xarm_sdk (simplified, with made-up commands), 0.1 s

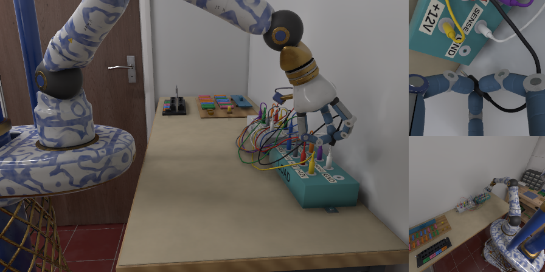R 686 -236 996, 51 0 -86, 86 8 50, 9, tips 0 -13 131, 11 5 132, -12 5 132. Base. Camera 361 -862 1215, 8 95 -31, 100 -8 0
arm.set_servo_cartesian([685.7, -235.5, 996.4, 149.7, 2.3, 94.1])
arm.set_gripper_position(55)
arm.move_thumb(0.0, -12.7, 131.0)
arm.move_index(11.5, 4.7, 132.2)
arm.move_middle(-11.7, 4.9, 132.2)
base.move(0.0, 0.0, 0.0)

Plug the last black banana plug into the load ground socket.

arm.set_servo_cartesian([709.8, -236.4, 963.8, 143.9, 0.5, 91.0])
arm.set_gripper_position(0)
arm.move_thumb(0.0, -12.2, 131.2)
arm.move_index(2.6, 3.2, 126.2)
arm.move_middle(-2.8, 3.4, 126.2)
base.move(-0.1, 0.0, 0.0)
